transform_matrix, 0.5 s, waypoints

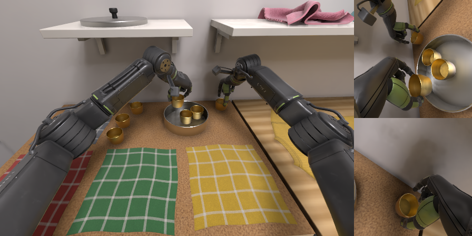R 715 -255 854, 0 4 -100, 100 0 0, 48, tips 15 4 124, 15 90 125, 6 44 74, -10 40 66, -22 39 59. L 653 -38 907, 39 18 -90, -40 92 1, 35, tips 15 -13 124, 15 -80 125, 6 -45 62, -10 -42 56, -22 -42 51. Base. Head -3 38. Camera 110 -6 1222, 79 -4 -62, -5 -100 0
right matrix: -0.005 1.000 -0.004 0.715 0.999 0.005 0.036 -0.255 0.036 -0.004 -0.999 0.854; gripper: 0.048; thumb: 0.015 0.004 0.124; index: 0.015 0.090 0.125; middle: 0.006 0.044 0.074; ring: -0.010 0.040 0.066; little: -0.022 0.039 0.059
left matrix: -0.830 -0.395 0.394 0.653 -0.354 0.919 0.176 -0.038 -0.431 0.006 -0.902 0.907; gripper: 0.035; thumb: 0.015 -0.013 0.124; index: 0.015 -0.080 0.125; middle: 0.006 -0.045 0.062; ring: -0.010 -0.042 0.056; little: -0.022 -0.042 0.051
base: 0.000 0.000 0.000
head: -0.052 0.663

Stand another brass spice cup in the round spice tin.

right matrix: -0.012 1.000 -0.004 0.715 0.999 0.013 0.050 -0.255 0.050 -0.003 -0.999 0.840; thumb: 0.015 0.003 0.124; index: 0.015 0.091 0.125; ring: -0.010 0.041 0.065; little: -0.021 0.039 0.059
left matrix: -0.847 -0.339 0.410 0.675 -0.304 0.941 0.150 -0.073 -0.436 0.003 -0.900 0.883; gripper: 0.019; thumb: 0.016 -0.027 0.123; index: 0.016 -0.065 0.123; ring: -0.011 -0.042 0.056
